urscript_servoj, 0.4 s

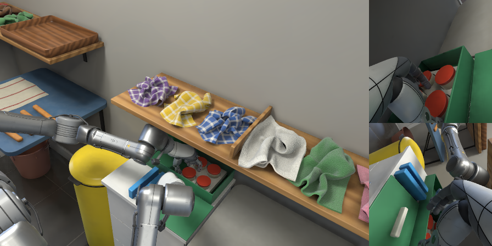R joints 7 49 12 135 76 -79 -54, 534 -345 874, 57 -3 -82, 14 99 6, 59, tips 12 13 134, 25 88 135, 6 88 136, -11 43 71. L joints 65 -1 -60 70 24 -57 36, 699 -256 800, 22 -8 -97, -70 68 -21, 40, tips 12 -12 134, 16 -89 135, 7 -47 80, -11 -44 71. Torso joints 600. Base. Camera 57 -743 1637, 62 51 -60, 68 -73 7
servoj([0.1259, 0.8530, 0.2030, 2.3511, 1.3292, -1.3803, -0.9421]) # right
rq_move(110) # right
set_thumb([0.012, 0.013, 0.134]) # right
set_index([0.025, 0.088, 0.135]) # right
set_middle([0.006, 0.088, 0.136]) # right
set_ring([-0.011, 0.043, 0.071]) # right
servoj([1.1301, -0.0109, -1.0502, 1.2183, 0.4232, -0.9925, 0.6364]) # left
rq_move(158) # left
set_thumb([0.012, -0.012, 0.134]) # left
set_index([0.016, -0.089, 0.135]) # left
set_middle([0.007, -0.047, 0.080]) # left
set_ring([-0.011, -0.044, 0.071]) # left
set_torso([0.600])
set_base([0.000, 0.000, 0.0000])

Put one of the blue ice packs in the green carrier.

set_middle([0.006, 0.089, 0.136]) # right
servoj([1.1024, 0.0171, -1.0970, 1.3570, 0.1730, -1.0394, 0.7018]) # left
set_thumb([0.012, -0.011, 0.134]) # left
